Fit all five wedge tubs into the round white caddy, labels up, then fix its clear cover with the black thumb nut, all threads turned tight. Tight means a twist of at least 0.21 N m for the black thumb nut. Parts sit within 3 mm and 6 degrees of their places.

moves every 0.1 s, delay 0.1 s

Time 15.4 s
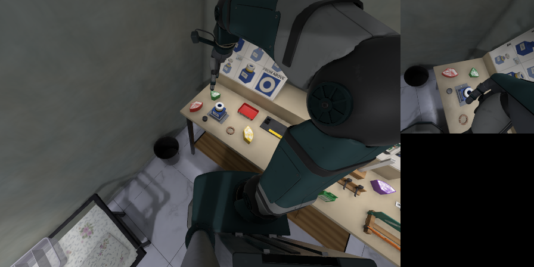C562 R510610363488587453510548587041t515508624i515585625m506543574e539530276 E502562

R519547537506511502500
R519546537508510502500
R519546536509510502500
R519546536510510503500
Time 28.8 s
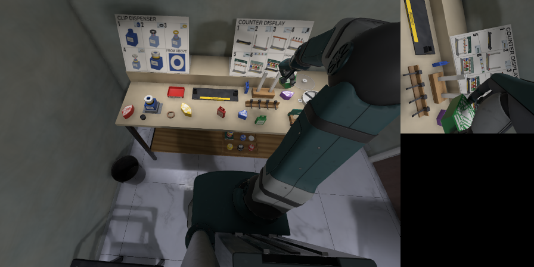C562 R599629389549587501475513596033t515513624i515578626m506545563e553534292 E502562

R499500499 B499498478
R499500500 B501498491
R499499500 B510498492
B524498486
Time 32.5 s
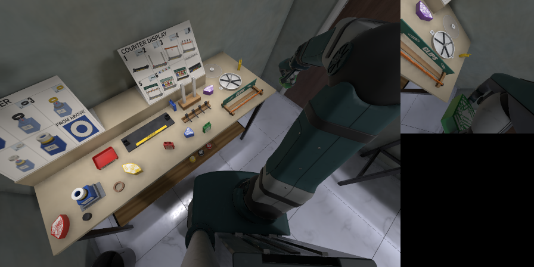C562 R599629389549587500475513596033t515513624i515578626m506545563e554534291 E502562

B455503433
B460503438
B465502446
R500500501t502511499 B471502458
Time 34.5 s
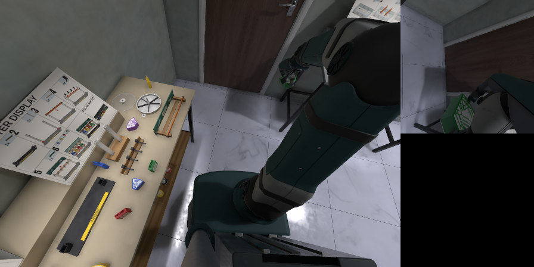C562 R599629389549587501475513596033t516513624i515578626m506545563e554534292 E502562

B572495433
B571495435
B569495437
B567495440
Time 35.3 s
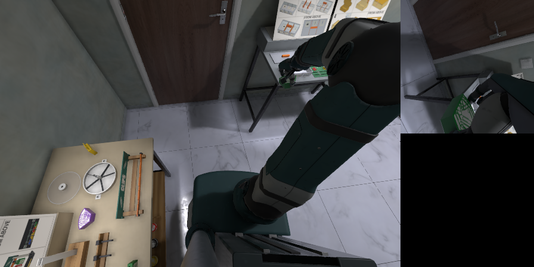C562 R599629389549587500475514596033t516513624i515578626m506545563e554534291 E502562

B542498463
B534498470
R499499499 B526498477
B518499484
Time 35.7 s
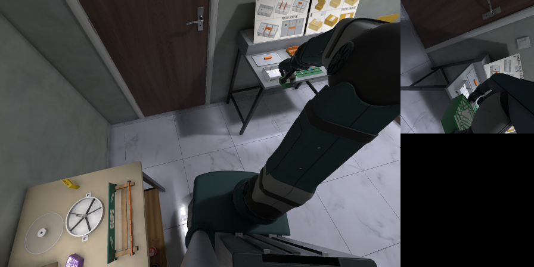C562 R599629389549587500475514596033t515513624i515578625m506545563e554534291 E502562

R499499499 B510499492
B504499498
B503499505
B507499513
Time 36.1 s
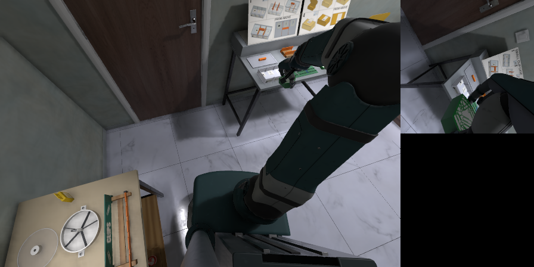C562 R599629389549587501475513596033t515513624i515578625m506545563e554534291 E502562

B512499523
R499501502 B516499533
B519500543
B523500551
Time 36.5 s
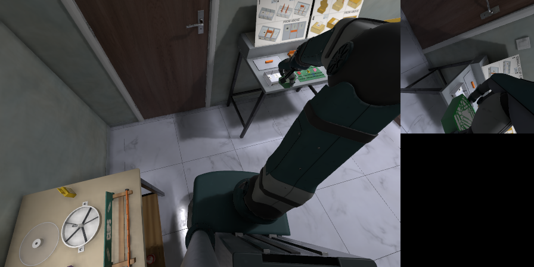C562 R599629390549587501475513596033t515513624i515578625m506545563e554534291 E502562

B526501559
R500500501 B529501567
B532502574
R499499500 B535502579
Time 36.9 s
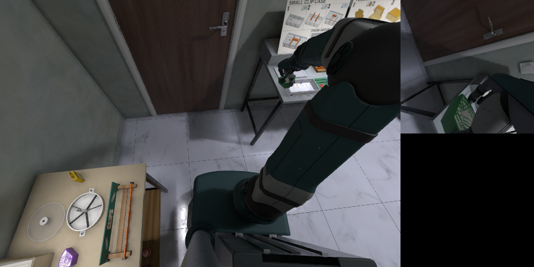C562 R598629390549587501475513596033t515513624i515578625m506545563e554534292 E502562

R499500501 B537503583
B539503586
B540504589
B541504590
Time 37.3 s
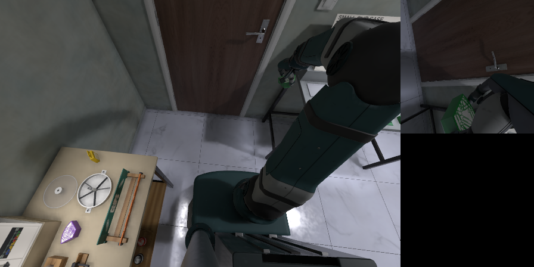C562 R598629390549587501475513596033t515513624i515578625m506545563e554534292 E502562

R499500500 B542504589
Rt502511499 B542504587
B541504587
B540504584
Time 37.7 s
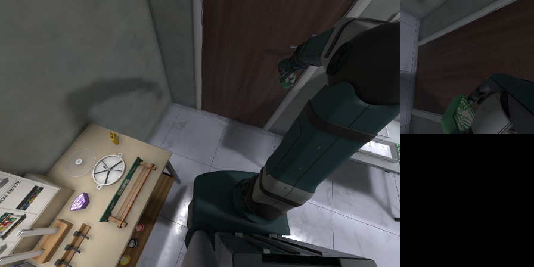C562 R598629390549587501475513596033t515513624i515578625m506545563e554534292 E502562

B539504580
B537504576
B535504571
R500499499 B533504565
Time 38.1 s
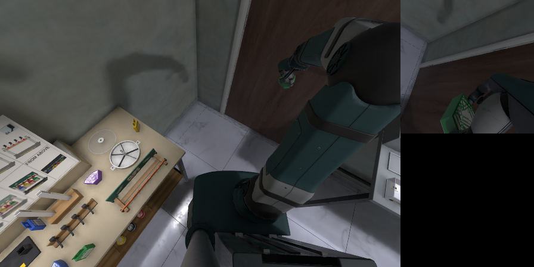C562 R598629390549587501475513596033t516513624i515577625m506545563e554534291 E502562

B530503558
B526503550
B523502544
B520502537
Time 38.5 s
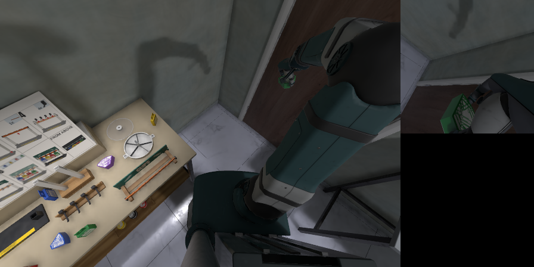C562 R599629390549587501475513596033t516513624i515577625m506545563e554534291 E502562

R500500500 B516502530
Rt500512499 B511502523
B507502514
R501499498 B503502507
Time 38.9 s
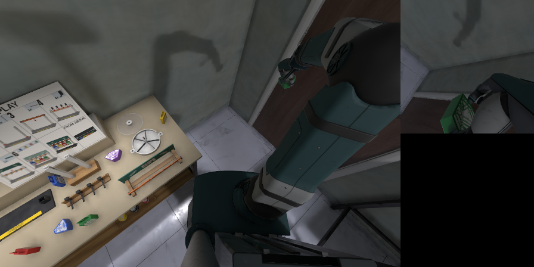C562 R599629390549587501475513596033t516513624i515577625m506545563e554534291 E502562

B501502504
B501502504
B501502505
B502502506
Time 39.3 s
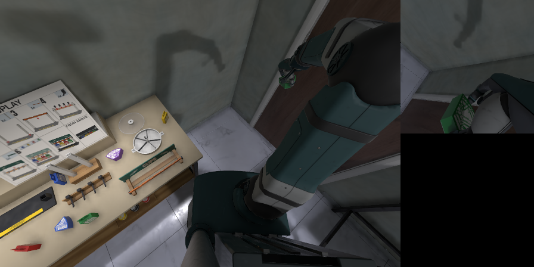C562 R599629390549587501475513596033t516513624i515578625m506545563e554534292 E502562

B503502508
B504502508
B505502508
B505502509
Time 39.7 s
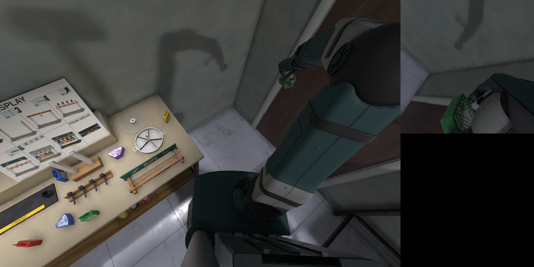C562 R599629390549587501475513596033t516513624i515578625m506545563e554534291 E502562

B505502510
R500500500 B506502511
B507502512
B507502512
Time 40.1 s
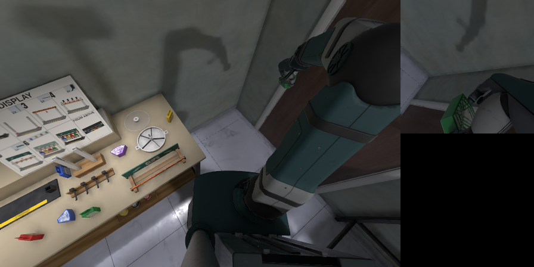C562 R599629390549587501475513596033t516513624i515578625m506545563e554534292 E502562

B507502513
B508502514
B508502515
B507502514
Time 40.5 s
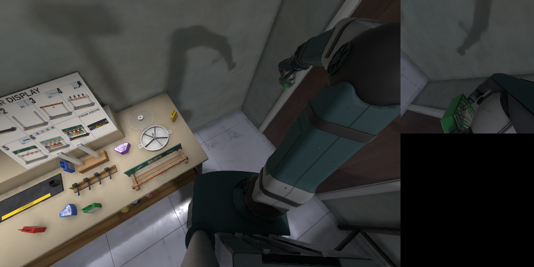C562 R599629390549587501475513596033t516513624i515578625m506545563e554534292 E502562

B507502515
B508502516
B508502515
B507502514
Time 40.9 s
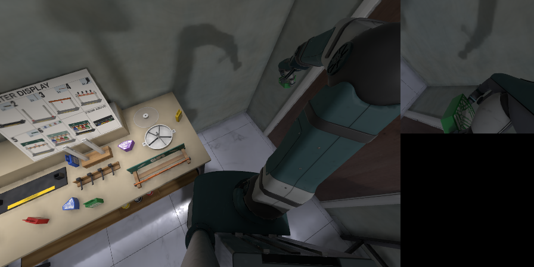C562 R599629390549587501475513596033t516513624i515578625m506545563e554534292 E502562

B507502515
B507502515
B507502514
Rt499511499 B507502514
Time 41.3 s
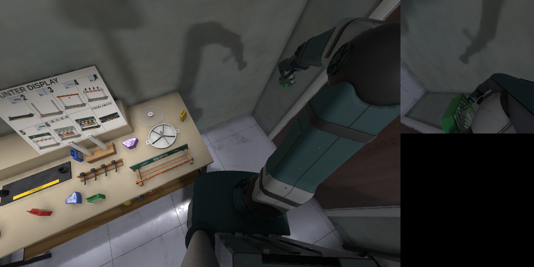C562 R599629390549587501475513596033t516513624i515578625m506545563e554534292 E502562

B507502513
B506502512
B505502511
B505502511
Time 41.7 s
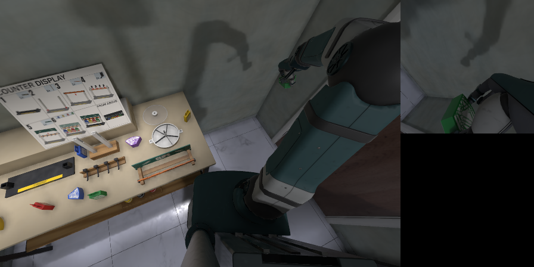C562 R599629390549587501475513596033t515513624i515578625m506545563e554534291 E502562

B504502511
B503502510
B503502509
B503502508
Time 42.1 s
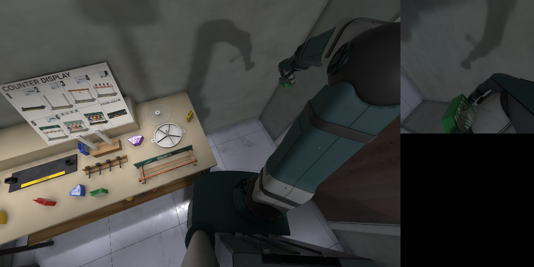C562 R599629390549587501475513596033t514513624i515578625m506545563e554534291 E502562

B502502506
Rt502512499 B501502504
B500502503
hold
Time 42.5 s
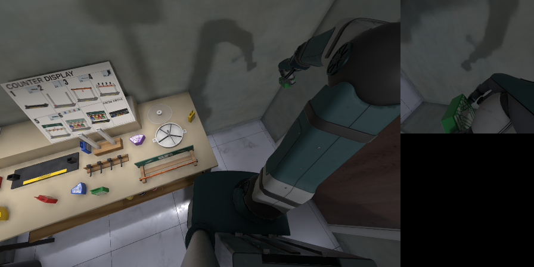C562 R599629390549587501475513596033t515513624i515578625m506545563e554534291 E502562

hold
B500500500
hold
hold
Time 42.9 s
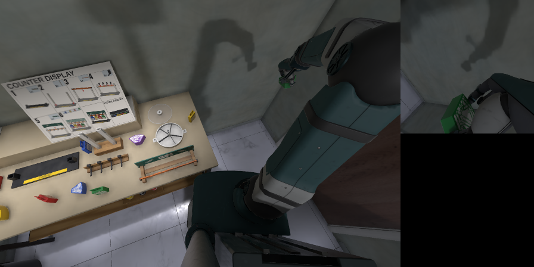C562 R599629390549587501475513596033t516513624i515578625m506545563e554534292 E502562

hold
hold
hold
hold
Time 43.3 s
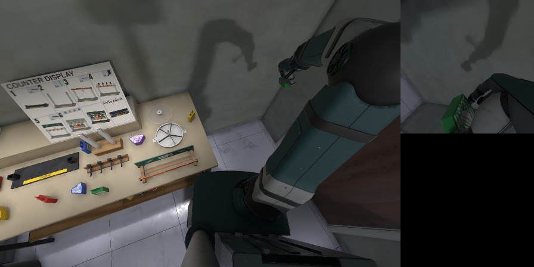C562 R599629390549587501475513596033t516513624i515578625m506545563e554534292 E502562

hold
hold
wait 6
R489501498501501502500
R476503496501502505500
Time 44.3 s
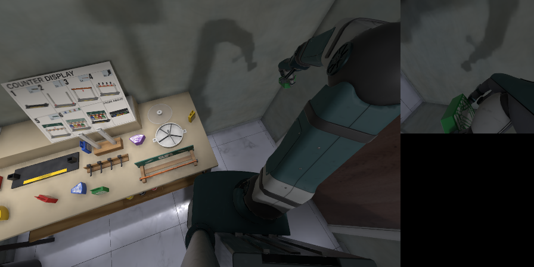C562 R598629389549587501475513596033t516513624i515578625m506545563e554534292 E502562

R460506493501500506500
R448509491501497506500
R442510489501495505500
R440510490501493504500
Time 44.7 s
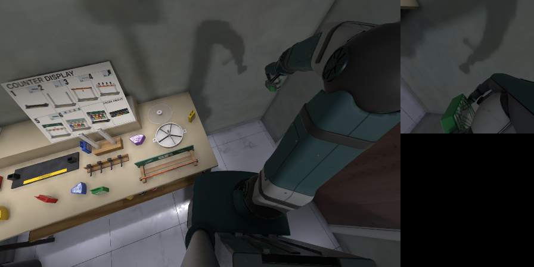C562 R580632386542591503473509596033t516513624i515578625m506545563e550533288 E502562

R439511490500492504500
R439512490500492504500
R438512490500491504500
R438513490499490504500
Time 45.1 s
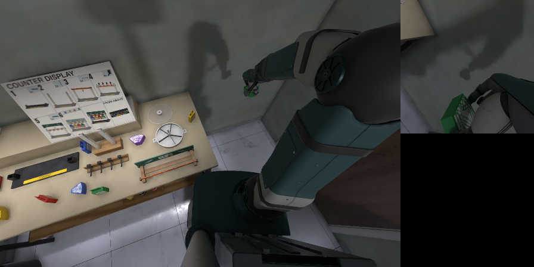C562 R555637382536593508461507592033t516513624i515578625m506545563e545531283 E502562

R438513490499490504500
R438514490499490504500
R438514490499489503500
R438515489499489503500
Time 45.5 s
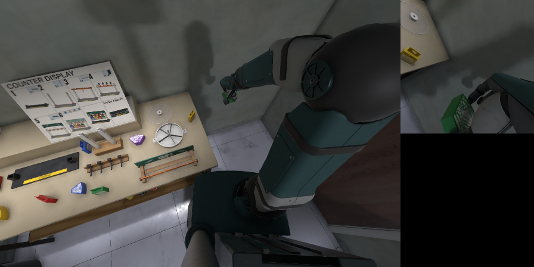C562 R530643378531594512448506585033t516513624i515578625m506545563e540531284 E502562

R438516489499489503500
R438516489499489504500
R438517489499490504500
R438518489499490504500
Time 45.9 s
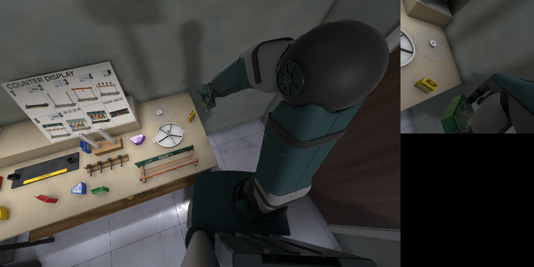C562 R506650374525596515435505576033t516513624i515578625m506545563e534533288 E502562

R439520489499490503500
R440520490498491503500
R441522489498492503500
R441524489498493504500
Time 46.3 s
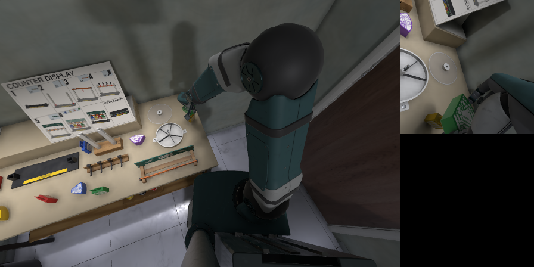C562 R481658370519597516425504566033t516513624i515578625m506545563e525537295 E502562

R443527489498494504500
R445531490498495504500
R450536491497497504500
R457540492496499504500
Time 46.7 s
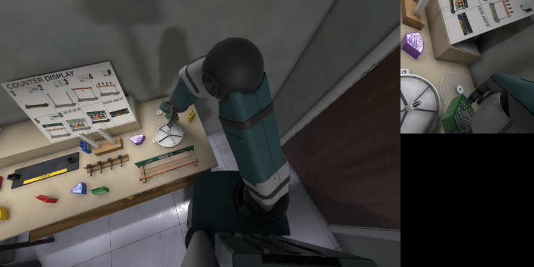C562 R458671366514598514420503560033t516513624i515578625m506545563e511545303 E502562

R471536494497501504500
R485527496498502503500
R495514498
hold
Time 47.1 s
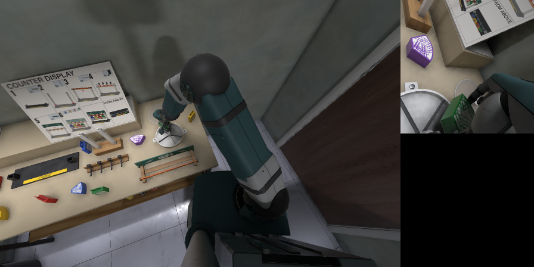C562 R448684364510599509421502561033t516513624i515578625m506545563e500556309 E502562

hold
hold
hold
R500502500
R499504500
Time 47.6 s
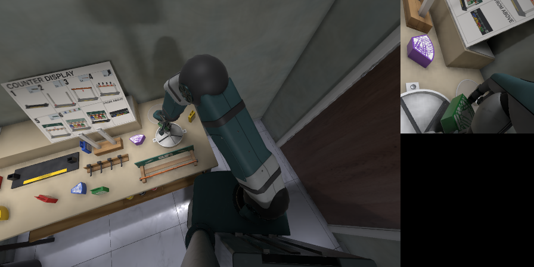C562 R448685364510599509421502561033t516513624i515578625m506545563e500557310 E502562

R499505500
R500505499
R500505499
R500506500
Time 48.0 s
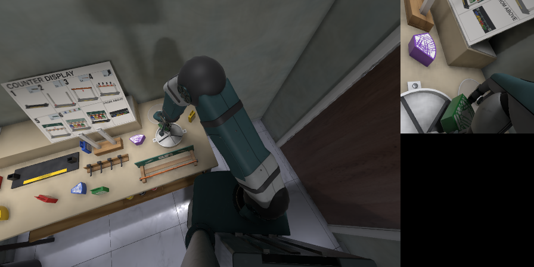C562 R448687364510599509421502561033t516513624i515578625m506545563e499558311 E502562

R500506500
R500506500
R500505500
R500505500t500511499
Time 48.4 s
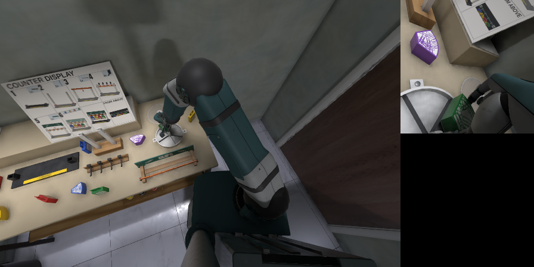C562 R448690364510599509421502561033t515513624i515578625m506545563e498560312 E502562

R500505500
R500505500
R501504500
hold
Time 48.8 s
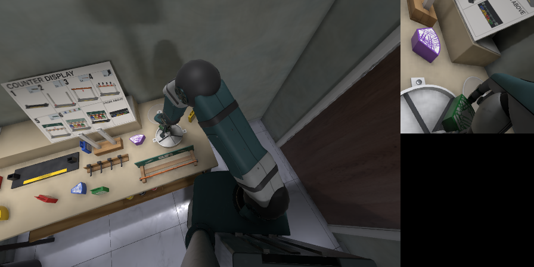C562 R447692364510599509421502561033t515513624i515578625m506545563e497562313 E502562

hold
R500500499
hold
Rt501507499i500493499
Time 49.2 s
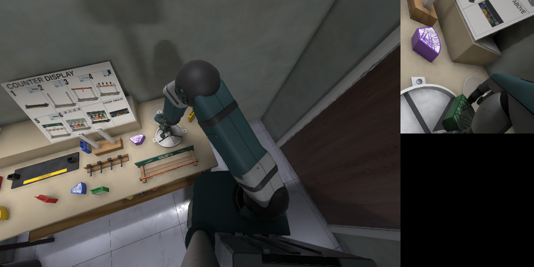C562 R448692364509599509421502561033t514513624i515578625m506545563e497562313 E502562

Rt500502500i500498500
R500499500t500498500i500501500
R500498500t500496500i500503500
R501497500t500496500i500504500
R501495500
R500492500t501499500m500499503
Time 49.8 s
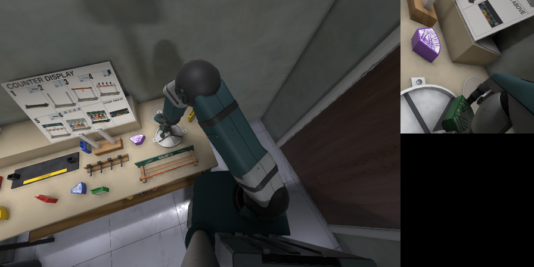C562 R448691364510599509421502561038t514510624i515581625m506545563e497562313 E502562

R500485500t501500500m500499506
R500479500i500501500m500500507
R500480500m500500506
R500485500m500500506
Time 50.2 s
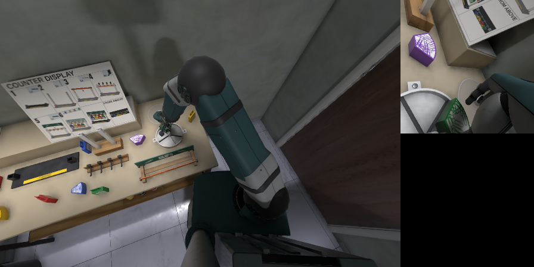C562 R448686364509599510421502561039t515509624i515583625m506544568e499558310 E502562

R500492500t500501500
hold
hold
R494493497498503502500t500499500i500502500
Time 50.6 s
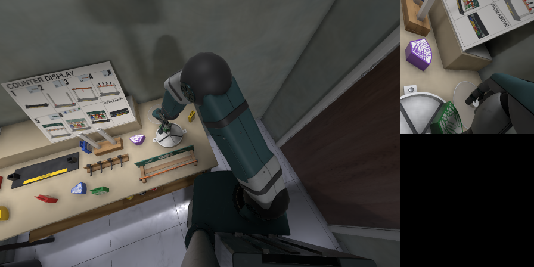C562 R448681364509599509421502561039t515509624i515584625m506543574e501555308 E502562

R486486493495508506500
R472488487491516514500
R460496481486524520500t500499500
R454502478483527523500
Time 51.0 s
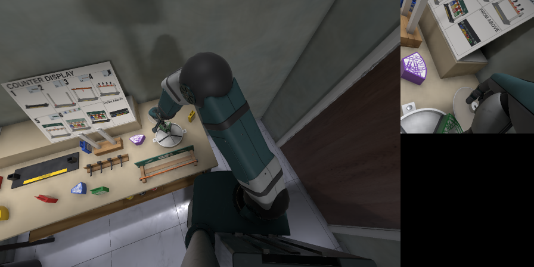C562 R441677361500600502429499571040t515509624i515585625m506544574e500554306 E502562

R455505478482528524500
R457508477481527524500
R460510478480525523500
R469512484484519518500
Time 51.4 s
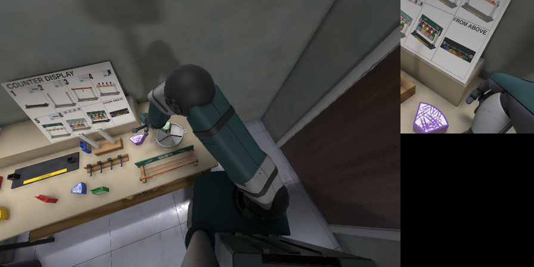C562 R420679351463591483463503593041t515508624i515585625m506544574e492559304 E502562

R481512490490512512500
R492507495495506506500
R498502498
hold
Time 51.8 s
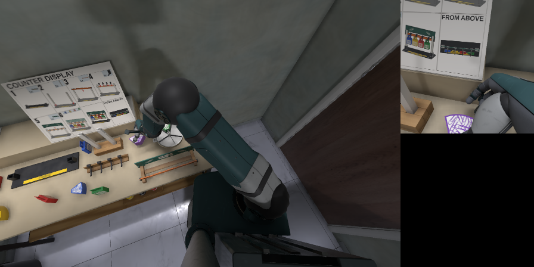C562 R410683346443579478481514597041t515508624i515585625m506544574e486564303 E502562

hold
R501505500
R501510500
R500514501
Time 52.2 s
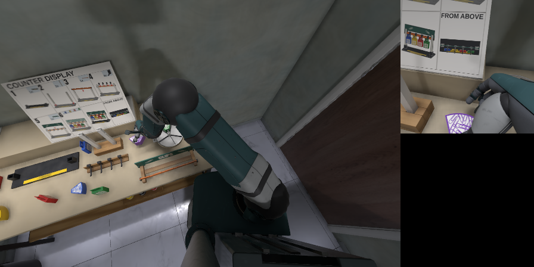C562 R410685346442579478481514597041t515508624i515585625m506544574e485565303 E502562

R500515501
R501515500
R501515500
R500511500
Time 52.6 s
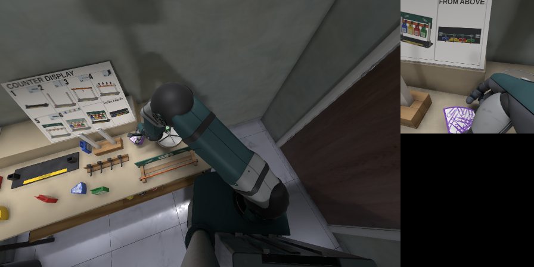C562 R410691346443579478481514597041t515508624i515585625m506544574e483570305 E502562

R500508500
hold
R501501500
hold
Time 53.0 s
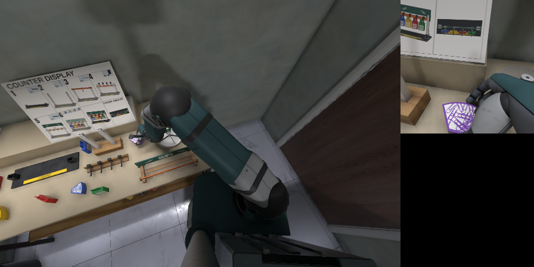C562 R410694346442579478481514597041t515508624i515585625m506544574e482572306 E502562

hold
Rt500505500i500494500
hold
hold
Rt500503500i500495500
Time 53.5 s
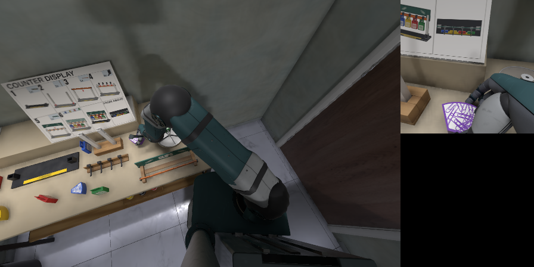C562 R410694346443579478481514597035t515512624i515580625m506544574e482572306 E502562

Rt500503500i500495500
Rt500503500i500495500
Rt500499500i500499500
Rt501504500i501496500
Rt501508499i501492499m500500497
Rt501510499
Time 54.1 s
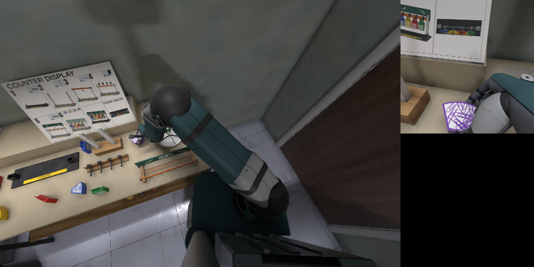C562 R410694346443579478481514597032t515513624i515577625m506544574e482572306 E502562

Rt500511499i501490499m500500497
Rm500500497
Rm500500497
Rm500500497
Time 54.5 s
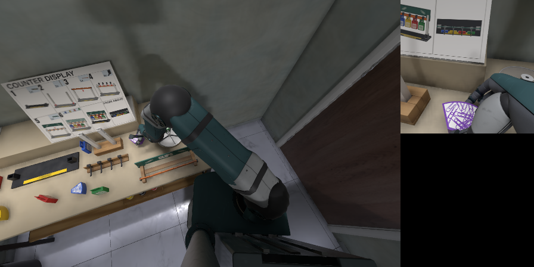C562 R410694346443579478481514597030t515515624i515576626m506544570e482572306 E502562

hold
R500500500500499499500m500500497
R499499500501496495500
R498498500502492491500
R498498500503489489500t501510499m500501497
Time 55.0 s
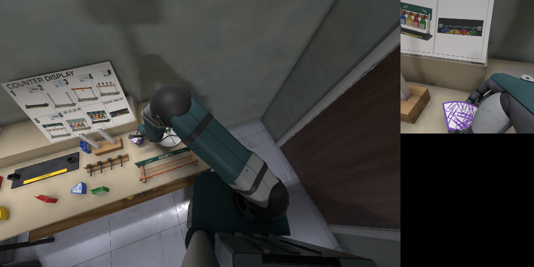C562 R410694346446581477479514597030t515515624i515576626m506544566e482572306 E502562

R499498500504488488500
R499499499504487488500
R500499498504486489500
R501499498505486489500
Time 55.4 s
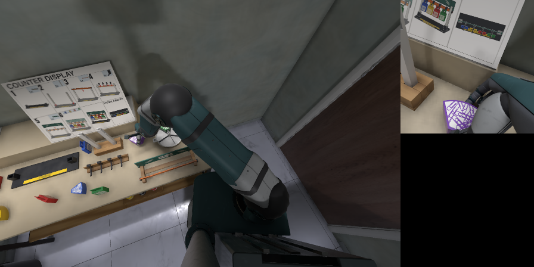C562 R410694346465590474465513593030t515515624i515576626m506545563e482571305 E502562

R501499497505485490500
R502499496505485491500
R502499496505485491500
R503500496505485492500
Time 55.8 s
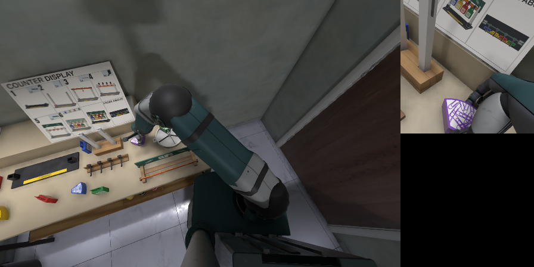C562 R412694344484596475447513584030t515515624i515576626m506545563e482570305 E502562

R504500496506485493500
R505499495506484493500
R505500494506484493500
R505500494506484494500
